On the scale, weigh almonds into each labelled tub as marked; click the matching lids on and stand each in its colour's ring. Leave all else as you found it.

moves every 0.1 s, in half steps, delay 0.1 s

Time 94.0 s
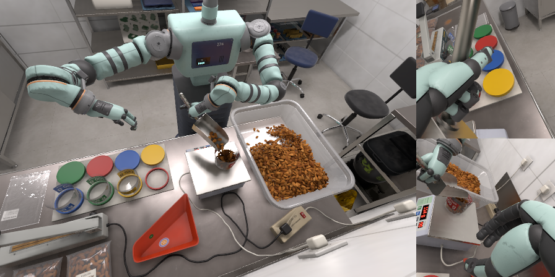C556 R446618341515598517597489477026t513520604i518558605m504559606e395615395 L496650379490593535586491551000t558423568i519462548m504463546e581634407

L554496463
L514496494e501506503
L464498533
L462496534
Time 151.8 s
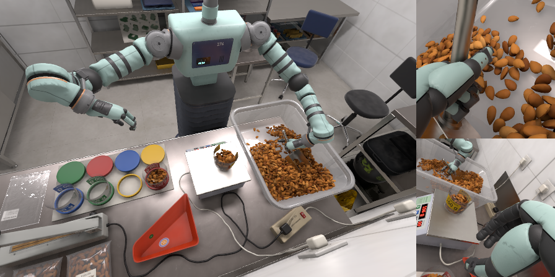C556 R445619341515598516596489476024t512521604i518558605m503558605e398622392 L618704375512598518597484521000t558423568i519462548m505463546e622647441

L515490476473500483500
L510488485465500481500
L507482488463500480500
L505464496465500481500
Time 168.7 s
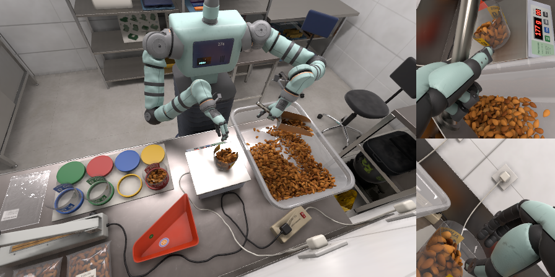C556 R524654358523587456540450423026t512520604i518559605m503559605e447676401 L576652382503598520553482583000t558423568i519462548m505463545e634626446

hold
hold
hold
L499496502
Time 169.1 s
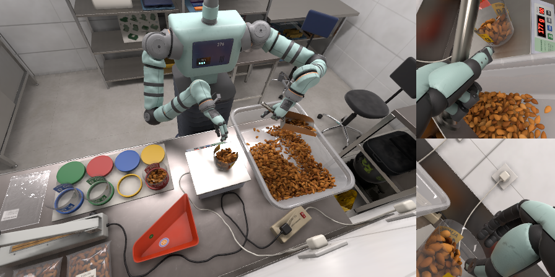C556 R523654358524587456540450423026t512520604i518559605m503559605e447676400 L580651381501598521552482584000t558423568i519462548m505463545e634626447

R499498502
R499498502
hold
hold
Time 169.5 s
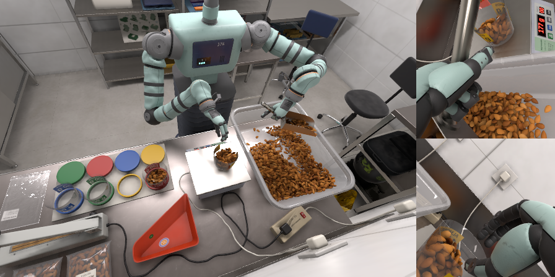C556 R524654358524587456540450423026t512520604i518559605m503559605e447676400 L580651381501598521552482584000t558423568i519462548m505463545e634626447

R494520503497502501500
R491542504
R491548504e460504515
R494542503e468500510
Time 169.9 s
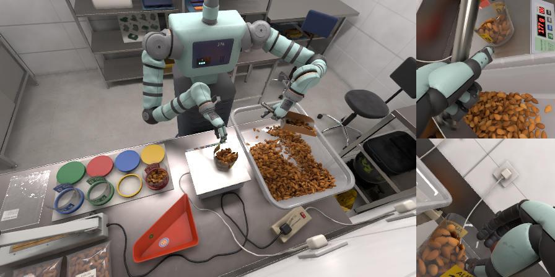C556 R523659358523586455540450423026t512520604i518559605m503559605e444677403 L580651381501598521552482584000t558423568i519462548m505463545e634626447

R496524503e484500505
Re495500502
hold
hold
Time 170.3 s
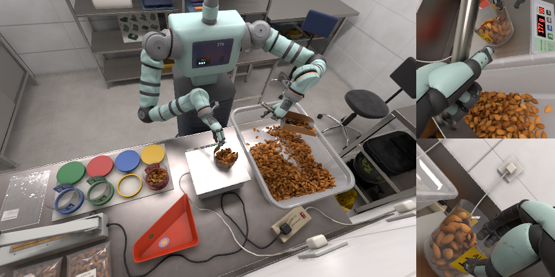C556 R522665359523586455540450423026t512520604i518559605m503559605e439677404 L580651381501598521552482584000t558423568i519462548m505463545e634626447

R499498502t500502500i500498500m500498500
Rt500504500i500496500m500496500
Rm500496500
Rt500504500i500496500m500495500
Rt500503500i500496500m500495500
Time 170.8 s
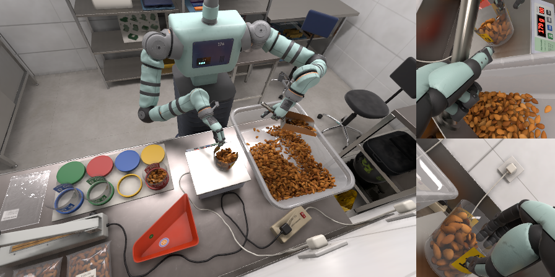C556 R522665359523586455540450423020t512523604i518556605m503556605e439677404 L580651381501598521552482584000t558423568i519462548m505463545e634626447

Rt500503500i500496500m500501500
Rt500503500i500496500m500502500
Rt500503500i500496500
Rt500504500i500501500
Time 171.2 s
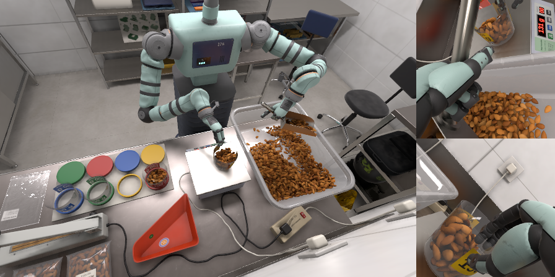C556 R523665358523586455540450423014t513526604i518552605m503555605e439677404 L580651381501598521552482584000t558423568i519462548m505463545e634626447

Ri500501500
Rt500504500
Rt500504500
hold
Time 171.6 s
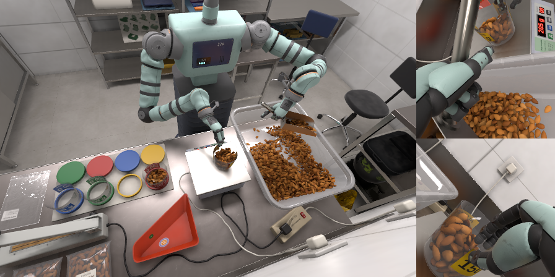C556 R522665359523586455540450423011t513530604i518552605m503556605e439677404 L580651381501598521552482584000t558423568i519462548m505463545e634626447

Rt500504500
hold
Rt500504500
Rt500501499i500498499m500498499
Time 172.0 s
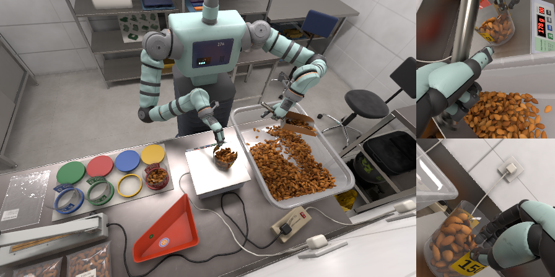C556 R522665359523586455540450423007t513534604i518552605m503556605e439677404 L580651381501598521552482584000t558423568i519462548m505463545e634626447

Rt501508497i500493498m500496499
Rt500501500i500496500m500495500
Rt500497501i500502501
Rm500496501
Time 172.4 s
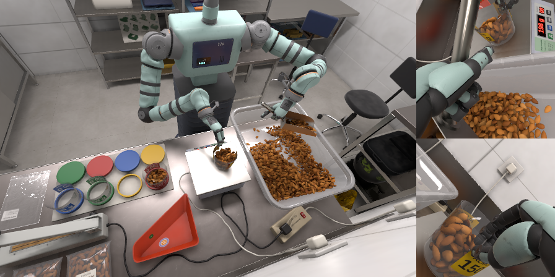C556 R522665359523586455540450423002t513537603i518550605m503553605e439677404 L580651381501598521552482584000t558423568i519462548m505463545e634626447

Rt500502499i500497499m501500500
Rt501511496i500491497m501497498
Rt502519492i499486495m501495497
Rt502520491i499487495m500494497
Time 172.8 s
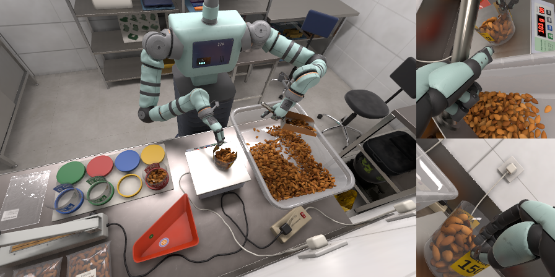C556 R523665358523587455540450423001t513536604i518549605m504551605e439677404 L580651381501598521552482584000t558423568i519462548m505463545e634626447

Ri499487495
R497492501t502517492
R499474502
R496456500500502500500
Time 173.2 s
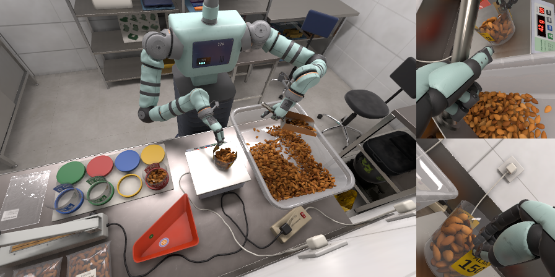C556 R522665358523587455540450423000t513538603i518548605m504550605e439677404 L580651381501598521552482584000t558423568i519462548m505463545e634626447

R473458490500504500500
R450470478498508499500e472488492
R426482465498512499500e445484498
R409492458500514500500e429482505
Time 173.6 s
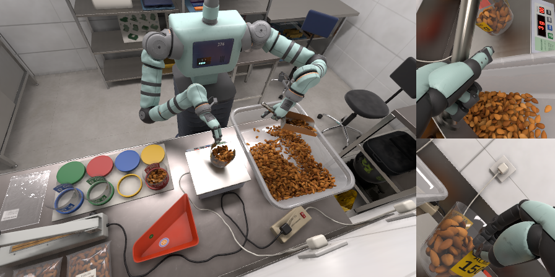C556 R517658356521587455538450422000t512538603i518548605m504551605e439676402 L580651381501598521552482584000t558423568i519462548m505463545e634626447

R401496456500514500500e424482511
R402496459498514499500e423480518
R403496464498516499500e429480523
R401496472499518502500e432480529
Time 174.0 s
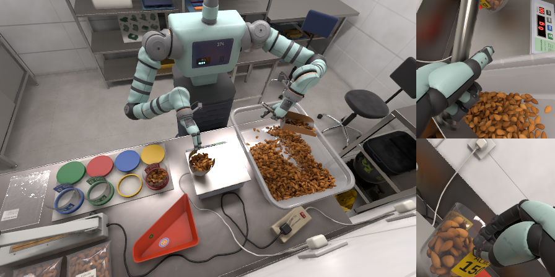C556 R497657346517587453529450418000t512538603i518548605m504551605e423672405 L580651381501598521552482584000t558423568i519462548m505463545e634626447

R398496482499518502500t504517492m500493497e435480538
R397496488498520499500e436480543
R396496492498522499500
R394498495499522502500
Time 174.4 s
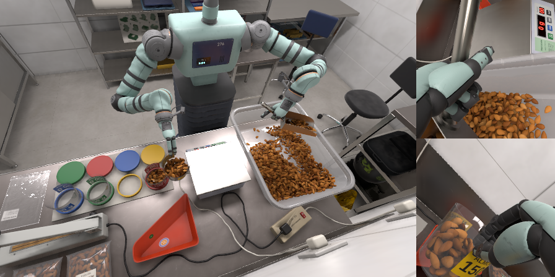C556 R477657341511587452520450416000t512538603i518548605m503551605e408667413 L580651381501598521552482584000t558423568i519462548m505463545e634626447

R394498498499520502500
R394496498499520502500
R394496498499522502500
R397500497500522500500
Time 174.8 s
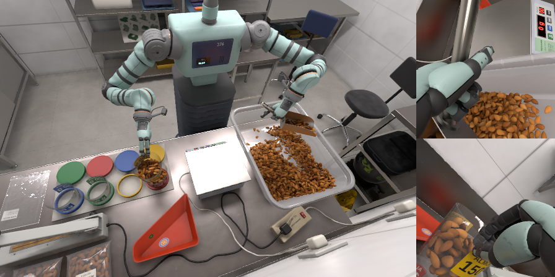C556 R454657339504587450507450414000t512538603i518548605m503551605e396662425 L580651381501598521552482584000t558423568i519462548m505463545e634626447

R411510498498518499500e479488548
R428524500497514501500e488496544
R459548501499510502500e503514538
R487570502
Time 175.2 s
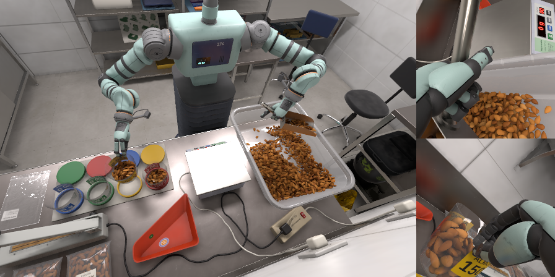C556 R431660338497586450494450414000t512538603i518548605m503551605e391659436 L580651381501598521552482584000t558423568i519462548m505463545e634626447

R499580502t504516492i499486494
R503576504499500502500
R503544504
hold
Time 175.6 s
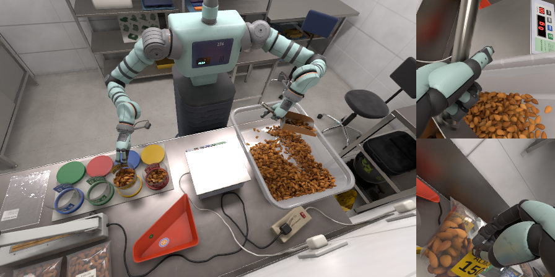C556 R429677338495586450493450414000t513538603i519548605m503550605e396666443 L580651381501598521552482584000t558423568i519462548m505463545e634626447

hold
hold
hold
R501496503
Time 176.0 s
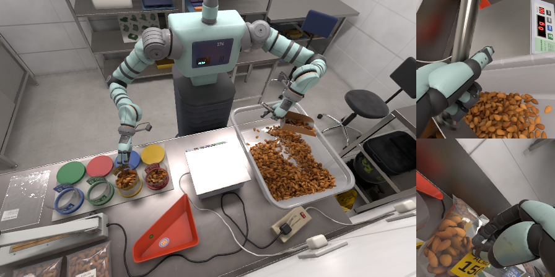C556 R429679338495587450493450414000t513538603i520548605m503550605e396667444 L580651381501598521552482584000t558423568i519462548m505463545e634626447

hold
hold
hold
hold
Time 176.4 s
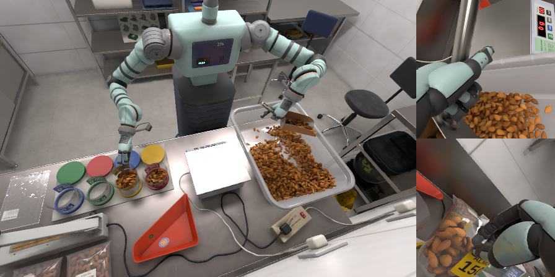C556 R429679338495587450493450414000t513538603i520548605m503551605e396667444 L580651381501598521552482584000t558423568i519462548m505463545e634626447

R498512499496500498500
R498530495494500494500
R498536495497500494500
R498532495498500495500
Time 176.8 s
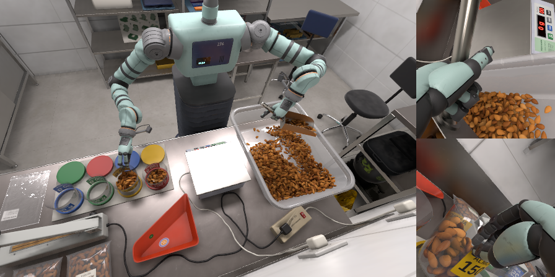C556 R429683337496586448492448415000t513538603i520548605m503551605e398668445 L580651381501598521552482584000t558423568i519462548m505463545e634626447

R499526497496500498500
R501522503494500499500
R501522507490500502500
R502522505487500502500t505517492i497487494m501493497
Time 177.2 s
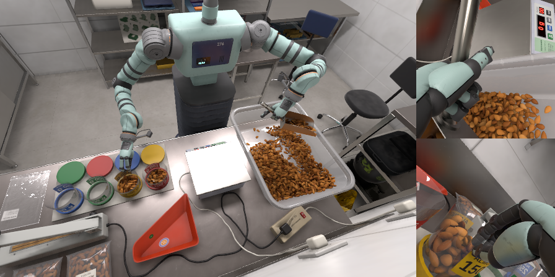C556 R429689337498584446490446416000t513538603i520547605m503550605e401671447 L580651382501598521552482584000t558423568i519462548m505463545e634626447

R501516503
hold
R499510497500500500500t505513494i499484493m500492496
hold
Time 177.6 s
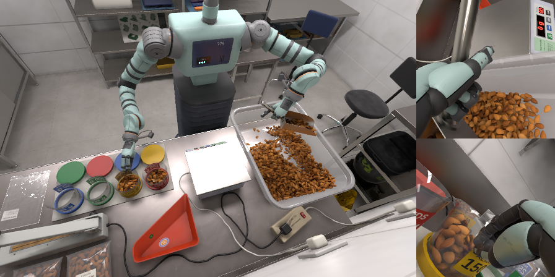C556 R429691338498581441491441419000t513540602i518549605m504551605e404674451 L580651382501598521552482584000t558423568i519462548m505463545e634626447

hold
R499510497i496483492
hold
hold
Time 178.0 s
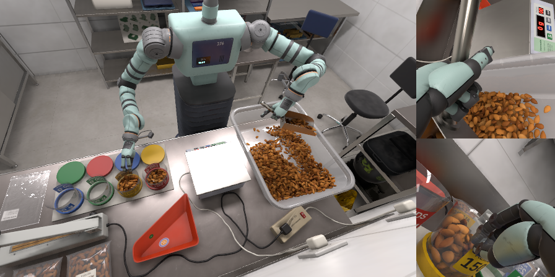C556 R429691338498581441491441420000t514540602i521548605m504551605e404674451 L580651382501598520552482584000t558423568i519462548m505463545e634626447

hold
hold
Rt503507498i498491497m500495498
Rt500501500i500499500m500499500
Rt500499500i500501500m500501500
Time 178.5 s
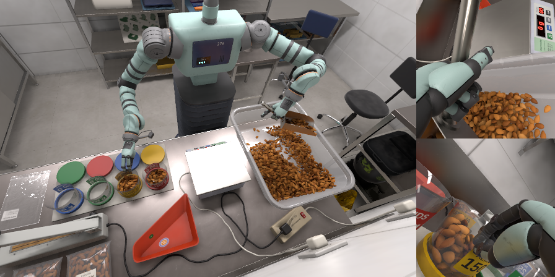C556 R429691338498581441491441420000t513540602i519549605m504551605e405674451 L580651382501598520552482584000t558423568i519462548m505463545e634626447

Rt500498500i501501500m500501500
Rt501498499i500501499m500502499
Rt501497500i500501500m500503500
Rt501487501i500507500m500508500
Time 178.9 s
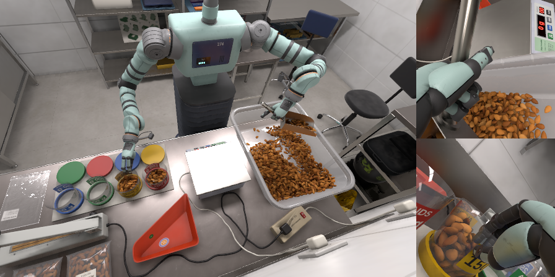C556 R429693337498581441491441419002t512538602i519552606m504553605e405674451 L580651381501598521552482584000t558423568i519462548m505463545e634626447

Rt500482502i499508500m500506500
Ri499505500m500502500
Rt500492501i499501500
R499484502
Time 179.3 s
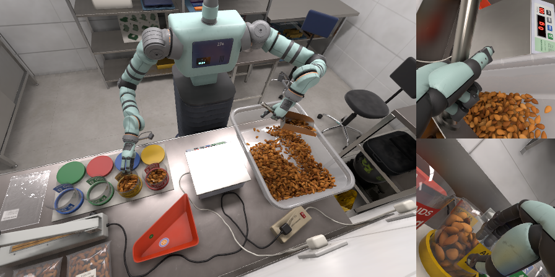C556 R429693337498581441491441419023t513523604i518559605m504560605e405674451 L580651381501598521552482584000t558423568i519462548m505463545e634626447

R499452502e475480487
R497434501503502499500
R493438496504508497500
R486454492506514497500
